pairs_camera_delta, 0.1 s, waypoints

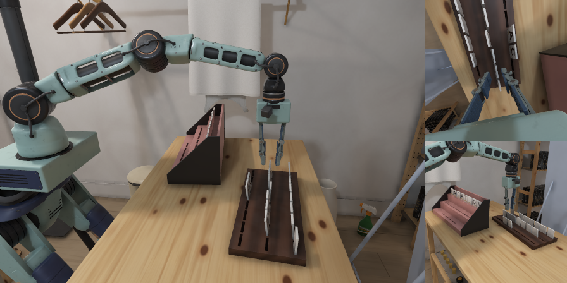R 182 51 842, 3 94 34, -99 -3 16, 31. Base. Camera 482, -3 -92 -38

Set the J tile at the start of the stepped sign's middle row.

position x=+6 y=+12 z=+3 rotation rx=+0.1 ry=+3.7 rz=+1.0 | base forward=+0 left=+0 turn_left=+0.0
